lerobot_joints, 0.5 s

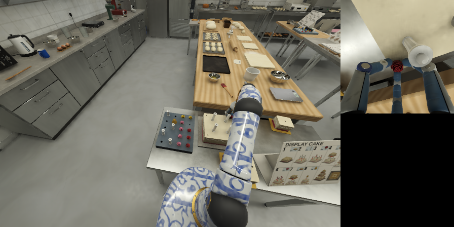R joints 11 62 -14 54 13 66 -62, 649 -186 113, -2 0 -100, 79 62 -1, 27, tips 0 -21 146, 19 11 146, -18 10 146. Torso joints 579. Base. Camera 16 165 800, 64 12 -76, 18 -98 0
{"j1.pos": 11.4, "j2.pos": 62.0, "j3.pos": -13.9, "j4.pos": 53.8, "j5.pos": 13.2, "j6.pos": 66.3, "j7.pos": -61.6, "grip.pos": 19, "thumb_x.pos": 0.0, "thumb_y.pos": -21.5, "thumb_z.pos": 145.8, "index_x.pos": 18.8, "index_y.pos": 11.0, "index_z.pos": 145.8, "middle_x.pos": -18.1, "middle_y.pos": 10.4, "middle_z.pos": 145.9, "t1.pos": 579.3, "forward.pos": 0.0, "left.pos": 0.0, "turn_left.pos": 0.0}

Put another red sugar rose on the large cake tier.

{"j1.pos": 11.4, "j2.pos": 58.5, "j3.pos": -14.1, "j4.pos": 52.2, "j5.pos": 12.5, "j6.pos": 71.4, "j7.pos": -61.2, "grip.pos": 28, "thumb_x.pos": 0.0, "thumb_y.pos": -28.0, "thumb_z.pos": 146.8, "index_x.pos": 24.5, "index_y.pos": 14.0, "index_z.pos": 146.8, "middle_x.pos": -24.2, "middle_y.pos": 14.5, "middle_z.pos": 145.9, "t1.pos": 579.3, "forward.pos": 0.1, "left.pos": 0.1, "turn_left.pos": 0.0}
